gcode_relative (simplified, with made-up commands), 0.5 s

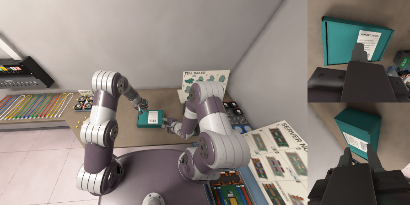R 359 -114 974, 63 38 -68, -75 7 -66, 37. L 473 15 973, 7 -34 -94, -7 -94 34, 0. Base. Head -5 52. Camera 18 -7 1655, 61 -5 -79, -9 -100 0

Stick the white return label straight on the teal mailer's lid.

T1 G91 G1 X-7.2 Y-53.7 Z22.2 A0.3 B0.2 C0.1 S60.2
T2 G91 G1 X16.1 Y-43.3 Z-33.9 A-0.1 B1.1 C-0.5 S0.0
